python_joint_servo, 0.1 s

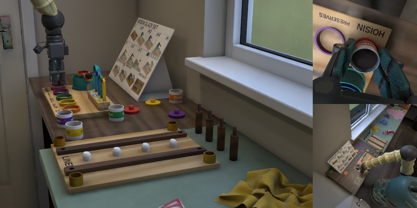R joints 153 -8 15 121 1 -30 26, 598 -58 65, 0 0 -100, 16 99 0, 48. Torso joints 504. Base. Camera 89 -1734 497, 47 83 -30, 87 -50 0
arm.servo_j([2.669, -0.145, 0.265, 2.120, 0.009, -0.527, 0.454])
arm.gripper.move(0.048)
torso.move(0.504)
base.move(0.000, 0.000, 0.000)

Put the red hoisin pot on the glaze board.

arm.servo_j([2.661, -0.146, 0.263, 2.121, 0.009, -0.518, 0.454])
arm.gripper.move(0.042)
